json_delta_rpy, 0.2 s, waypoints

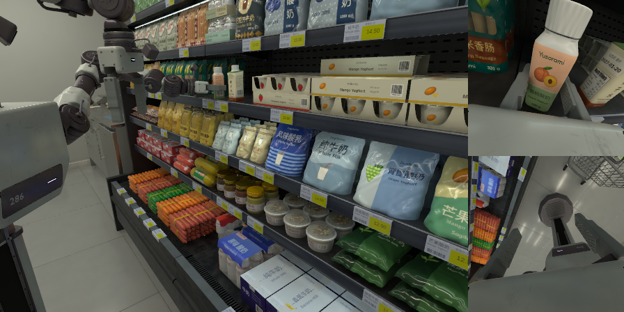R 372 64 831, 0 0 -100, 0 -100 0, 104. L 456 735 825, 82 57 -10, 57 -82 0, 49. Camera 715 -546 929, -16 94 -31, 99 16 -4

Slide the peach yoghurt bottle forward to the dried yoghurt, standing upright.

{"right": {"position": {"x": 0.3, "y": 0.0, "z": 0.0}, "rotation": {"roll": 0.1, "pitch": -0.1, "yaw": 0.0}}, "left": {"position": {"x": 0.1, "y": -0.3, "z": -1.3}, "rotation": {"roll": -0.1, "pitch": 0.1, "yaw": 0.0}, "grip": 0.67}}
